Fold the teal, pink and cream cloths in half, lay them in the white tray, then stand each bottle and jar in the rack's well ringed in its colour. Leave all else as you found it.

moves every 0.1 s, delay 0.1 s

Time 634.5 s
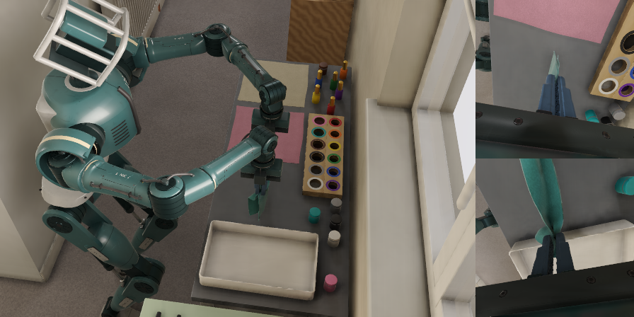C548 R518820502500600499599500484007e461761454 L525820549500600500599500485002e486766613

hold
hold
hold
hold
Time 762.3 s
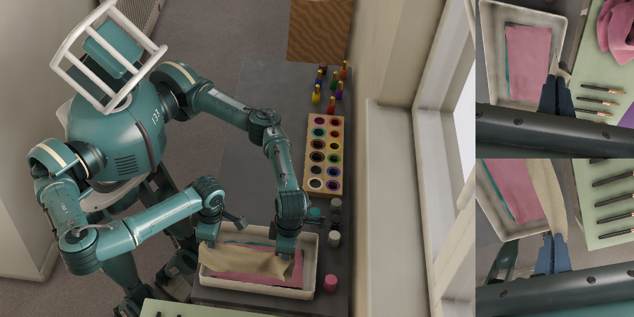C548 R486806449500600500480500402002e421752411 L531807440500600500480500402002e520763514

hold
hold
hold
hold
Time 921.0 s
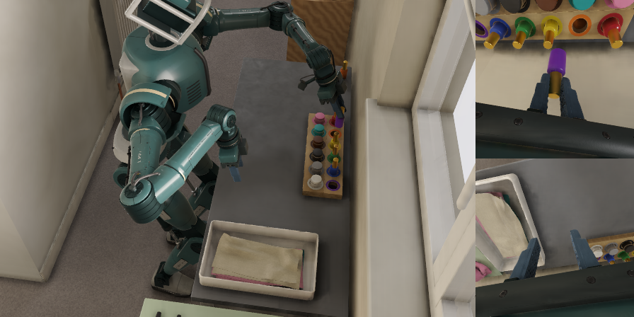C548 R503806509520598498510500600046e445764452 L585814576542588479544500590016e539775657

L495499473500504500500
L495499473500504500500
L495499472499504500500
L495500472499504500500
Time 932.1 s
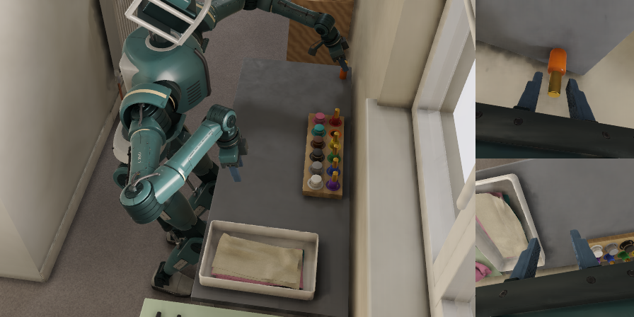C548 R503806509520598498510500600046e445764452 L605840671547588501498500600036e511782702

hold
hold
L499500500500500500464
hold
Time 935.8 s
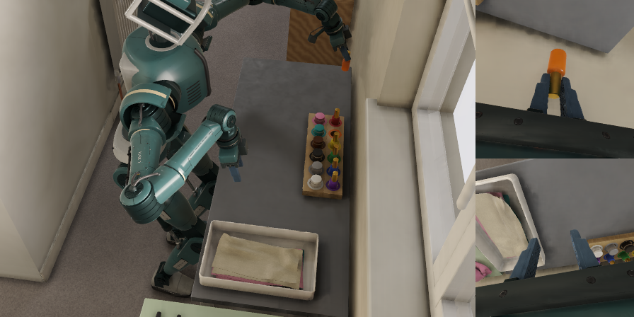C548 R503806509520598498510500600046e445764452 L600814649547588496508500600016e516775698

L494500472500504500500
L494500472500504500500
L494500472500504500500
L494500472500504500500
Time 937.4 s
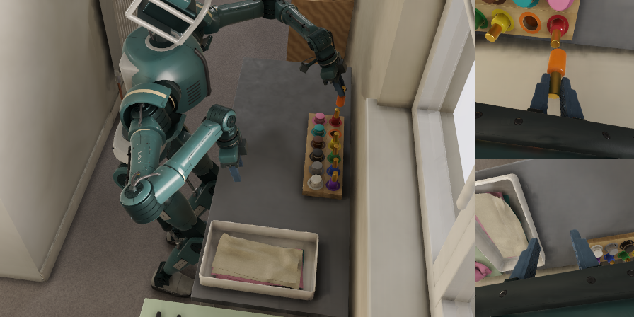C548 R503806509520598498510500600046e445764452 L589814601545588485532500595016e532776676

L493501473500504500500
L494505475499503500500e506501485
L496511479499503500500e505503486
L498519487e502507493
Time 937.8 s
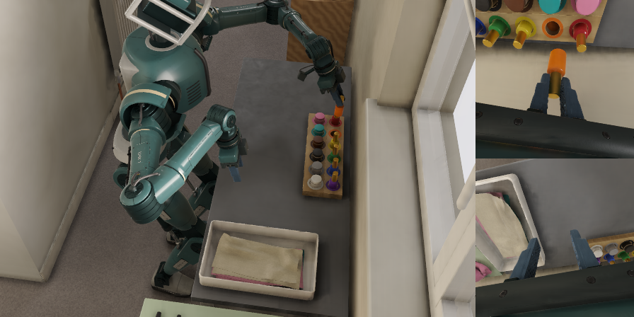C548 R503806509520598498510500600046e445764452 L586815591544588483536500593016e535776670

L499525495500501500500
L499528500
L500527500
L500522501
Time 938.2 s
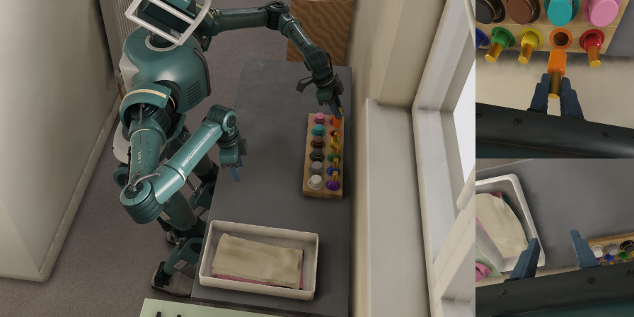C548 R503806509520598498510500600046e445764452 L586826588543588482538501592016e535782668

L500515500
L500509501
L500503500
hold
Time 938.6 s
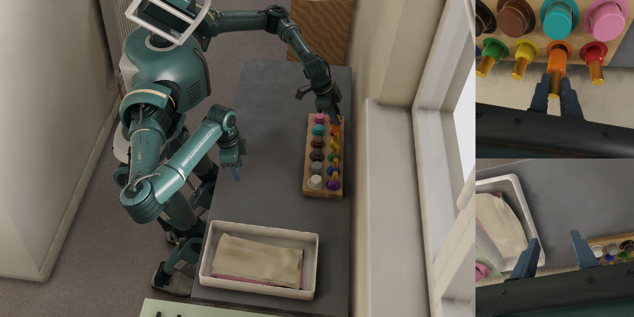C548 R503806509520598498510500600046e445764452 L586832588543588482538501592016e534784668

hold
L500500500
L500501500
L500502500
L500503500
L500504500
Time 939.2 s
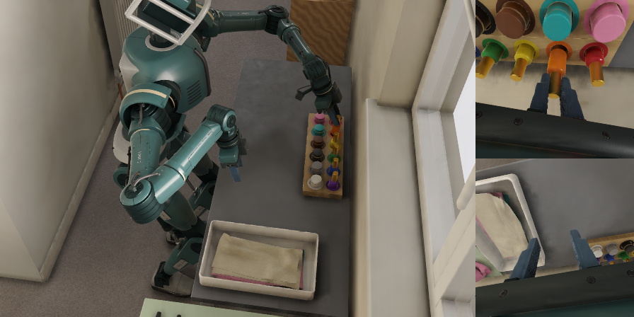C548 R503806509520598498510500600046e445764452 L586832588543588482538501592016e534784668

L500505500
L500506500
L500506501
L500505501
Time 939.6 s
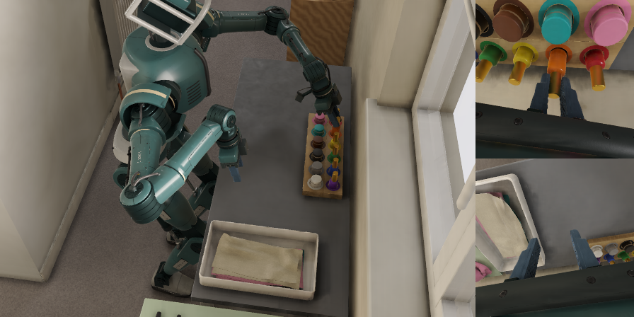C548 R503806509520598498510500600046e445764452 L586835588543588482538501592016e534786668

L500504500
L500505500
L500505500
L500505500
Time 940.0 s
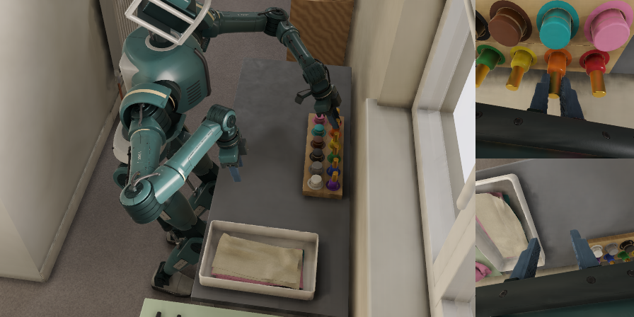C548 R503806509520598498510500600046e445764452 L586837588543588482538501592016e534786668

L500505500
L500505500
L500500500
hold
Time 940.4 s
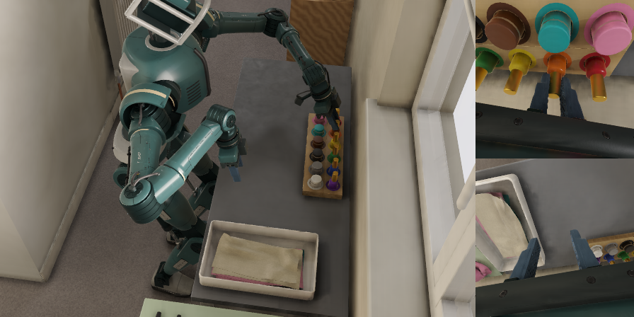C548 R503806509520598498510500600046e445764452 L586838588544588481538501592016e534787668

hold
hold
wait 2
L500500500501500500520
hold
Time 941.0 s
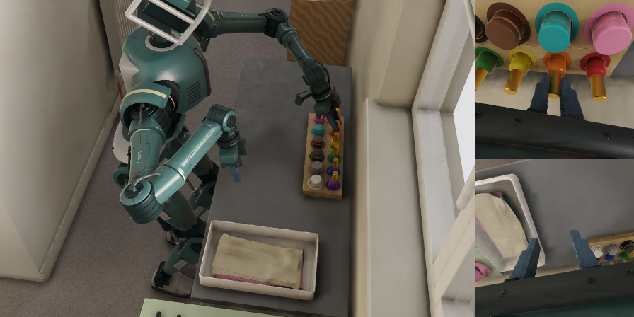C548 R503806509520598498510500600046e445764452 L586838588543588482538501593016e534787668

hold
hold
hold
hold
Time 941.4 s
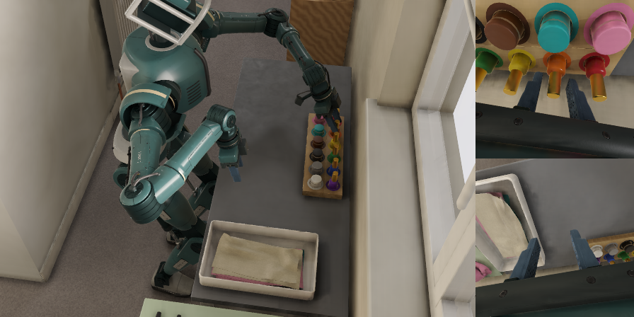C548 R503806509520598498510500600046e445764452 L586838588543588482538500593036e534787668

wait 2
L495494501
L490486503499500500500
L485478505
L480473507
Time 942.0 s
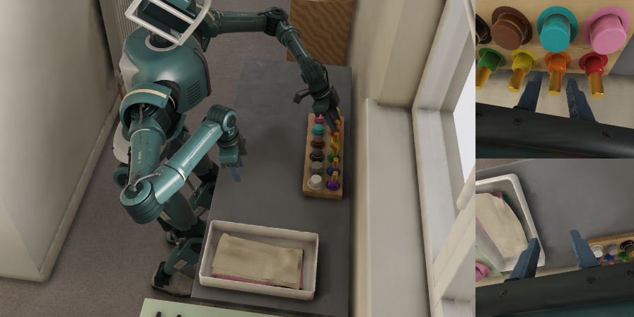C548 R503806509520598498510500600046e445764452 L583834589543588482538501593036e533785671

L476473511500500501500
L473477515501499502500
L473480518501498503500
L472482519501498503500
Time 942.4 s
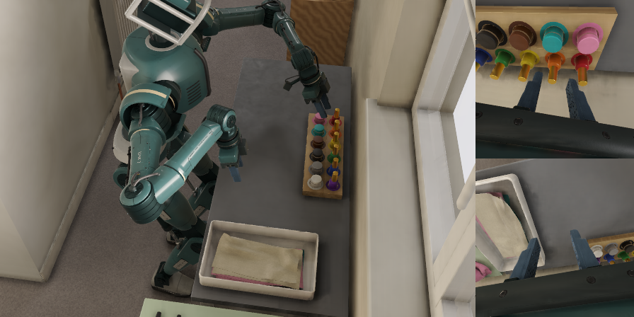C548 R503806509520598498510500600046e445764452 L572823594542589482537501593036e531781678

L471482521502499504500e491487519
L473483520502499504500
L484490512
L494497504
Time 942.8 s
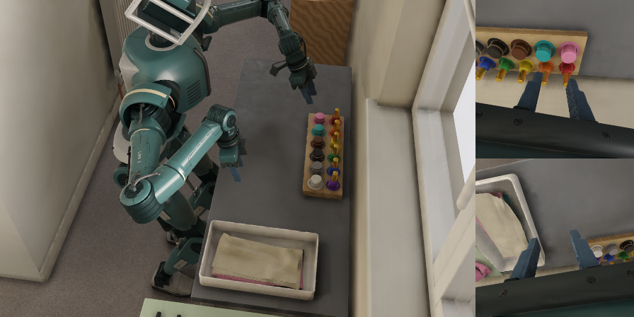C548 R503806509520598498510500600046e445764452 L562817602539591485536501593036e528777683

hold
hold
R500499500500500500540 L495499505501499501540
R500499500500500500540 L488497512501499502540
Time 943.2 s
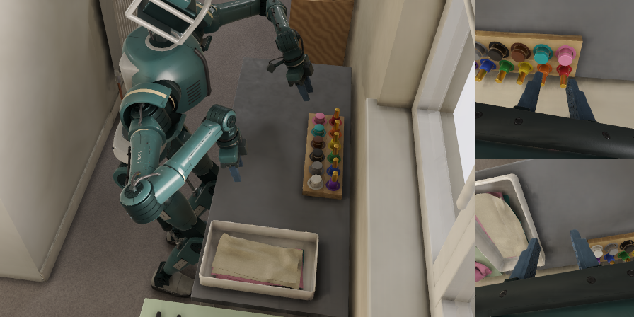C548 R503806509520598498510500600046e445764452 L560816603538591485535500594036e527777685

R499499500500500500540 L481494519501499503540
R498498501500500500540 L476493524501498504540
R499498501500500500540 L474492526501498505540
R499498500500500500534 L473493527502498505540
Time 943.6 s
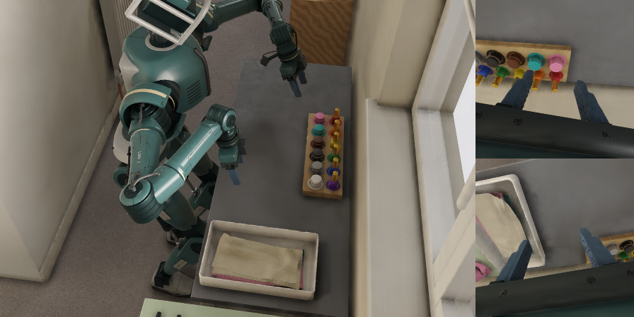C548 R502805509520598498510500600081e445764452 L552813611534593487533501594070e521775693

R499498500 L473492527502498505536
R499497500 L473492526502498505500
L474492526502498505500
R499498500 L474492527502498505500
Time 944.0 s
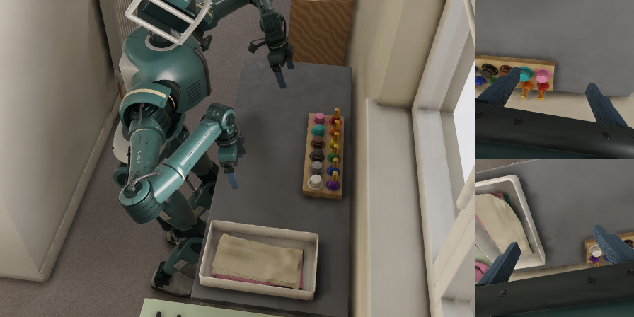C548 R502804509520598498510500600110e445764452 L540810623528596491530500595106e512773702

R499498500 L473492527501498505500
R499498500 L474492526501498505500
R499498500 L479494521502498504500
L486495515501499503500
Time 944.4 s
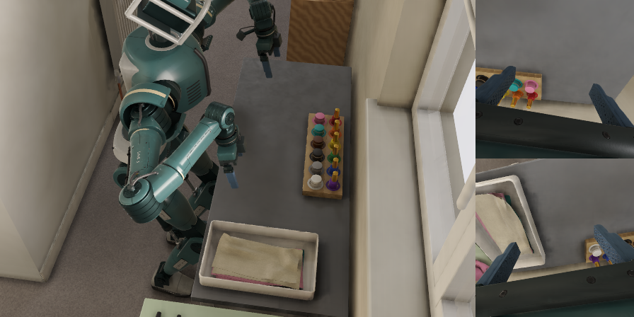C548 R502803510520598498510500600110e445763452 L529807634522597494528500596110e501770710

L493498508
L498499503500500501500
hold
hold
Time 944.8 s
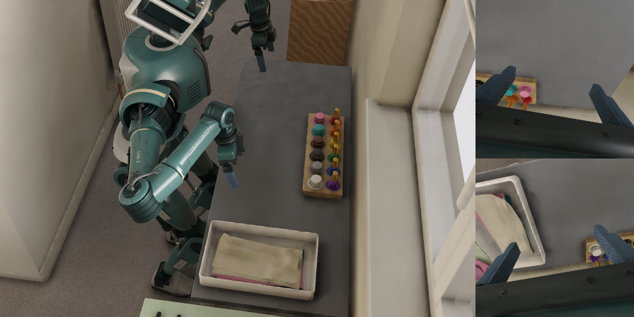C548 R501803510520598498510500600110e445763452 L526806637520598494527500596110e498770711

hold
hold
hold
hold
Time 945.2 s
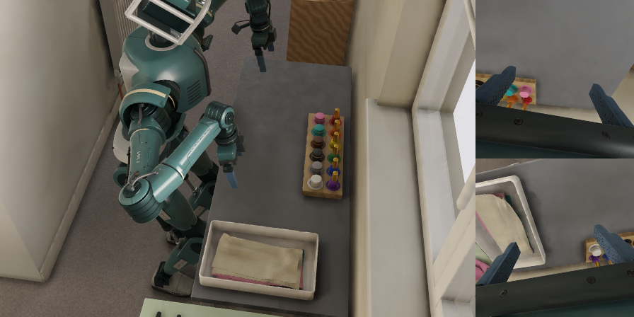C548 R501803509520598498510500600110e445763452 L527806637520598494527500596110e498770711

hold
hold
hold
hold
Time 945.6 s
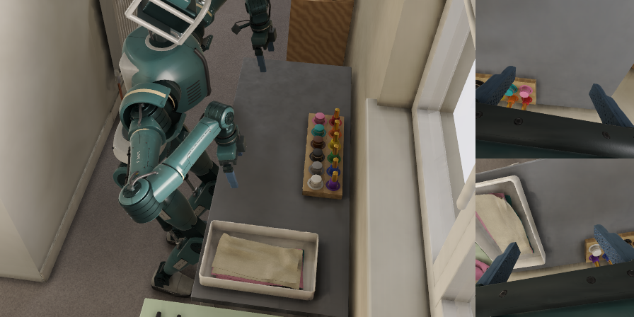C548 R501803509520598498510500600110e445763452 L527806637520598494527500596110e498770711

done
